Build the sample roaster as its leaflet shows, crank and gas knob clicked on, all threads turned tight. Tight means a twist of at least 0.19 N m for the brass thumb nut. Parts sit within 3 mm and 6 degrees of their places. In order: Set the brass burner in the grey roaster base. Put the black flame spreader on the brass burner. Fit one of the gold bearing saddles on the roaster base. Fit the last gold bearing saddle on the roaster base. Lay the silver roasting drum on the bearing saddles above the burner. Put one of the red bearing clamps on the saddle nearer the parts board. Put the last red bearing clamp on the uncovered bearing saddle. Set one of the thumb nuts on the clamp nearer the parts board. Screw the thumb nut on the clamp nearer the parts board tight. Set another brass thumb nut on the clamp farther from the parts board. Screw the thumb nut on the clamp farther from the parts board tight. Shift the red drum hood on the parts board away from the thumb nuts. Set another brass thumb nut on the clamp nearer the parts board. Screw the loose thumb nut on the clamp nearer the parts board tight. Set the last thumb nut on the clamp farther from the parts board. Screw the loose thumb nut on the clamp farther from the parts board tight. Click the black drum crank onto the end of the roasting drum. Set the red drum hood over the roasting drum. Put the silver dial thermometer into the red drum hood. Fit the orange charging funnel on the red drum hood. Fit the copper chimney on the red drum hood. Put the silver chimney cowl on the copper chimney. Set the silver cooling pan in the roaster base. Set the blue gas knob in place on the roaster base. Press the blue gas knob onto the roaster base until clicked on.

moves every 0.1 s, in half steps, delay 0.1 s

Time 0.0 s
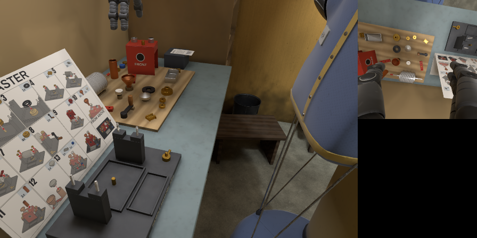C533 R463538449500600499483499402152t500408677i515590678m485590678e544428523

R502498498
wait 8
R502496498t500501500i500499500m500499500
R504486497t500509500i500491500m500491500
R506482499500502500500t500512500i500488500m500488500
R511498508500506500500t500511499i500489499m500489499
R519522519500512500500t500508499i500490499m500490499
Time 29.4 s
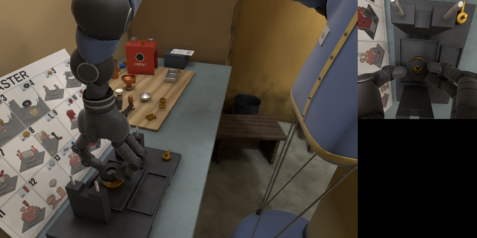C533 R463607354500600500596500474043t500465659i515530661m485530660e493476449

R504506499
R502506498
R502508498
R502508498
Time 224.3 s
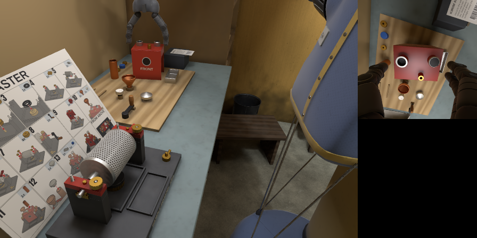C533 R466576528500600499600500494145t500415677i515583678m485583678e565464569

hold
R502496498
hold
hold
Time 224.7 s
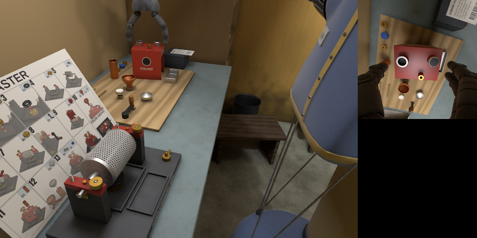C533 R466576528500600499600500494145t500415677i515583678m485583678e565464569

hold
R502482498t500504500i500496500m500496500
R502468500500502500500t500512500i500489500m500488500e503486495
R494460501500514500500t500511499i500489500
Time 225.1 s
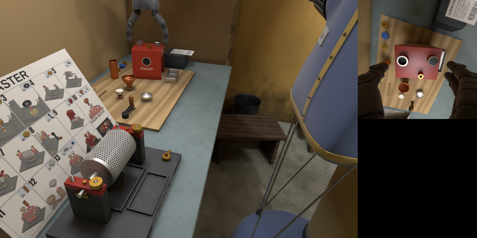C533 R466574528500600499600500494139t500418677i515580678m485580678e565463568

R486462500500528500500t500508499i500489499m500489499
R480472503500536500500t500504500i500489500m500489500
R477484505500538500500t500504500i500489500m500488500
R476494504500540500500t500506500i500488500m500487500
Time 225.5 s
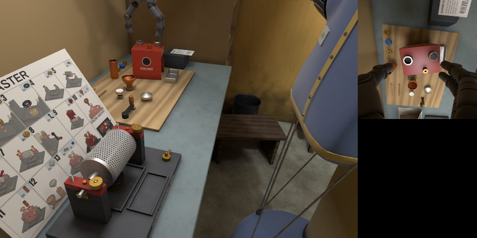C533 R463567529500600499596500473113t500429677i515565678m485565678e564461567

R478498503500540500500t500508500i500488500m500488500
R480498503502540500500t500509500i500488500m500488500e480506491
R478498503500540500500t500509500i500488500m500488500e480506491
R478500501500540500500t500509500i500488500m500488500
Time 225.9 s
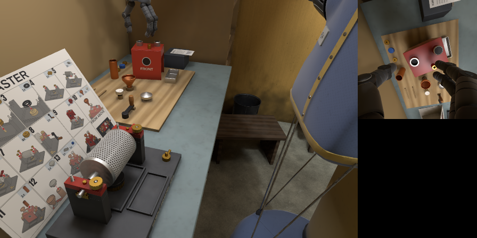C533 R457567531500600498581499442085t500440677i515549678m485548678e559462565

R478502503500540500500t500509500i500488500m500488500
R478504503500540502500t500509500i500488500m500488500
R479504505500540502500t500511500i500488500m500488500
R479504505500540500500t500512500i500488500m500488500
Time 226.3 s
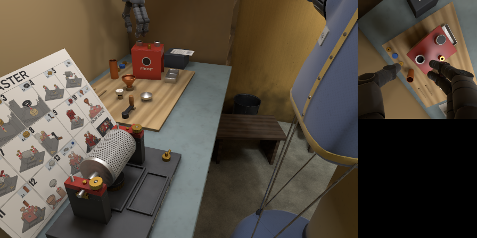C533 R452569532500600498563499422063t500450677i515536678m485535678e557464564

R476502504500540500500t500512500i500495500m500495500e476512491
R478504501500540500500t500513500i500495500m500496500e478510491
R480506503500540500500t500513500
R478506503500540500500t500504499i500495499m500495499
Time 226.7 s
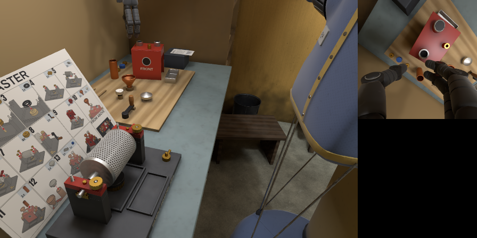C533 R447571533500600497533497406036t500468677i515527678m485526678e552467562

R479506505500540500500t500516495i500485496m500486496
R478510503500540500500t500505498i500497499m500498499e480512491
R478508503500540502500t500514496i500492498m500492498e481494483
R478508503500540502500t500496502i500507502m500507502e479496483
